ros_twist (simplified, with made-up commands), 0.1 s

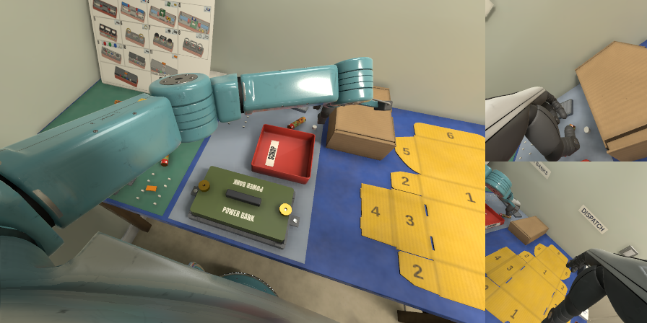R 314 -453 312, 0 0 -100, 100 0 0, 96, tips 15 -12 123, 21 106 124, 4 106 125. L 622 -47 67, 9 0 -100, -96 -27 -8, 8, tips 18 -30 106, 18 -64 108, 6 -43 74. Base. Head 18 57. Camera 158 21 469, 52 17 -84, 31 -95 0

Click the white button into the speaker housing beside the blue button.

right_twist: {linear: {x: 0.000, y: 0.000, z: 0.000}, angular: {x: 0.00, y: 0.00, z: 0.00}}
right_gripper: {position: 0.096}
right_thumb: {thumb_x: 0.000, thumb_y: 0.000, thumb_z: 0.000}
right_index: {index_x: 0.000, index_y: 0.000, index_z: 0.000}
right_middle: {middle_x: 0.000, middle_y: 0.000, middle_z: 0.000}
left_twist: {linear: {x: 0.004, y: -0.006, z: -0.062}, angular: {x: 0.00, y: 0.00, z: 0.00}}
left_gripper: {position: 0.008}
left_thumb: {thumb_x: 0.000, thumb_y: 0.000, thumb_z: 0.000}
left_index: {index_x: 0.000, index_y: 0.000, index_z: 0.000}
left_middle: {middle_x: 0.000, middle_y: 0.000, middle_z: 0.000}
cmd_vel: {linear: {x: 0.000, y: 0.000}, angular: {z: 0.00}}
head: {pan: 0.00, tilt: 0.00}
